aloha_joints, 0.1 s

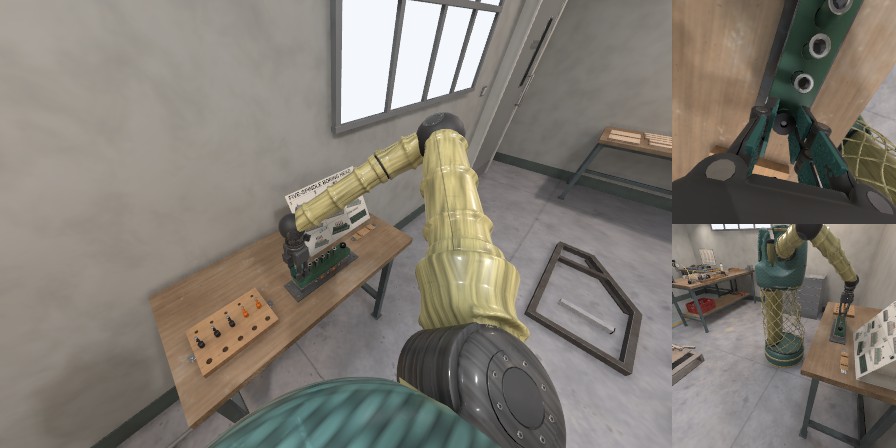R joints 116 54 38 120 -91 -56 -36, 610 -308 912, 0 1 -100, -100 -9 0, 25. Torso joints 749. Base. Camera 114 -57 1607, 57 -51 -64, -66 -75 0
[2.021, 0.950, 0.662, 2.087, -1.595, -0.977, -0.634, 0.22, 0.749, 0.000, 0.000, 0.000]

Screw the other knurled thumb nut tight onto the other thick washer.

[2.016, 0.949, 0.667, 2.085, -1.596, -0.986, -0.189, 0.00, 0.750, 0.000, 0.000, 0.000]
